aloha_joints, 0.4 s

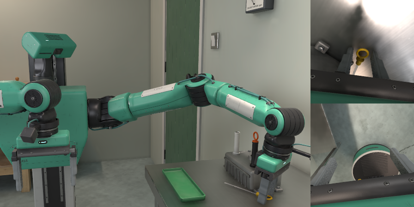R joints 109 9 -93 82 -71 92 -107, 574 60 82, 0 0 -100, 0 -100 0, 110. L joints -59 127 43 55 121 -91 -154, 635 612 14, -12 -8 -99, 55 -84 0, 36. Torso joints 382. Camera 1280 157 392, -96 23 -18, 23 97 0
[-1.038, 2.211, 0.753, 0.959, 2.105, -1.585, -2.693, 0.32, 1.904, 0.151, -1.624, 1.435, -1.247, 1.613, -1.859, 1.00, 0.382]

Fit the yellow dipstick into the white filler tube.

[-1.034, 2.211, 0.754, 0.959, 2.106, -1.590, -2.692, 0.00, 1.904, 0.151, -1.624, 1.436, -1.247, 1.613, -1.859, 1.00, 0.382]
